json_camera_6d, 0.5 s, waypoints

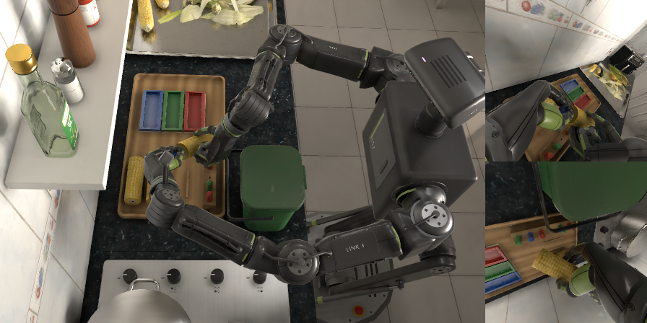R -115 -50 1227, -79 -13 60, 7 95 30, 38, tips 17 26 124, 25 79 125, 7 80 125, -10 43 56, -22 42 51. L -161 -22 1159, 46 -38 80, 88 30 -36, 1, tips 16 -39 123, 22 -49 123, 5 -61 125, -10 -43 56, -22 -42 51. Base. Camera 1227, 7 -51 -86
{"right": {"position": [-0.115, -0.050, 1.227], "rotation": [0.611, -0.277, 0.741, 0.070, 0.952, 0.299], "gripper": 0.038, "thumb": [0.017, 0.026, 0.124], "index": [0.025, 0.079, 0.125], "middle": [0.007, 0.080, 0.125], "ring": [-0.010, 0.043, 0.056], "little": [-0.022, 0.042, 0.051]}, "left": {"position": [-0.161, -0.022, 1.159], "rotation": [0.106, -0.873, -0.475, 0.880, 0.305, -0.364], "gripper": 0.001, "thumb": [0.016, -0.039, 0.123], "index": [0.022, -0.049, 0.123], "middle": [0.005, -0.061, 0.125], "ring": [-0.010, -0.043, 0.056], "little": [-0.022, -0.042, 0.051]}, "base": [0.000, 0.000, 0.000]}

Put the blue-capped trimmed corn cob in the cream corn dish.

{"right": {"position": [-0.116, -0.051, 1.226], "rotation": [0.611, -0.272, 0.744, 0.066, 0.953, 0.294], "gripper": 0.023, "thumb": [0.020, 0.055, 0.113], "index": [0.022, 0.062, 0.122], "middle": [0.006, 0.063, 0.121], "ring": [-0.010, 0.043, 0.056], "little": [-0.022, 0.042, 0.051]}, "left": {"position": [-0.162, -0.022, 1.157], "rotation": [0.106, -0.873, -0.476, 0.881, 0.305, -0.363], "gripper": 0.000, "thumb": [0.016, -0.046, 0.121], "index": [0.022, -0.047, 0.122], "middle": [0.005, -0.057, 0.124], "ring": [-0.010, -0.043, 0.056], "little": [-0.021, -0.042, 0.051]}, "base": [0.000, 0.000, 0.000]}
